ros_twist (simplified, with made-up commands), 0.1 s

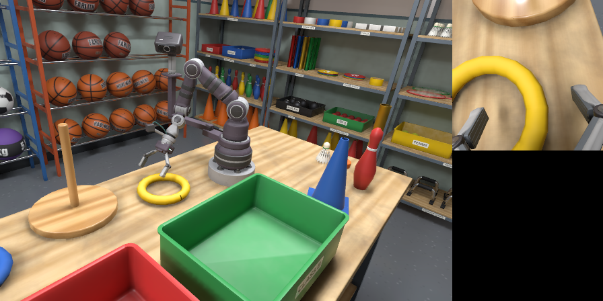R 252 -135 48, 66 7 -74, 11 -99 0, 86. Camera 754 575 532, -71 -57 -42, -66 75 9

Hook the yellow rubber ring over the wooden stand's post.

twist: {linear: {x: -0.001, y: 0.001, z: -0.064}, angular: {x: 0.01, y: 0.05, z: 0.03}}
gripper: {position: 0.057}
